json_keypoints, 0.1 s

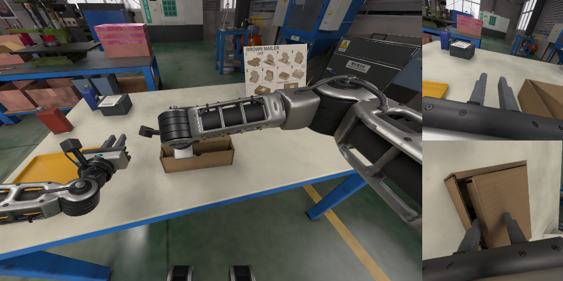R 463 86 120, 61 10 -79, 78 12 62, 43. L 467 307 139, 98 15 -9, 15 -99 -1, 22. Base. Head 0 43. Camera 123 0 450, 73 0 -68, 0 -100 0
{"right": {"points": [390.0, 74.5, 214.5, 439.0, 82.2, 100.8, 487.6, 89.6, 139.5]}, "left": {"points": [348.5, 289.2, 150.2, 469.8, 286.0, 138.7, 463.6, 327.8, 139.1]}, "base": [0.0, 0.0, 0.000], "head": [-0.001, 0.749]}

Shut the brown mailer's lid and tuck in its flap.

{"right": {"points": [402.9, 77.0, 222.3, 429.6, 81.2, 100.3, 489.9, 90.4, 133.6]}, "left": {"points": [348.5, 289.0, 150.1, 469.8, 285.9, 138.6, 463.5, 327.7, 138.9]}, "base": [-0.1, 0.0, 0.000], "head": [0.001, 0.748]}
